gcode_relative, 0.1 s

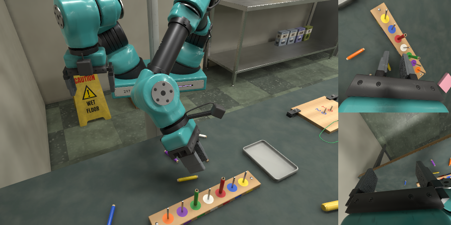R 553 -236 183, 0 0 -100, 0 100 0, 94. L 777 4 78, 38 43 -82, 87 -47 16, 28. Camera 1130 -121 485, -80 13 -58, 17 98 -1

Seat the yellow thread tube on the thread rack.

T1 G91 G1 X0.0 Y0.1 Z0.0
T2 G91 G1 X-2.1 Y-1.4 Z0.5 A-3.5 B1.4 C1.0 S27.9
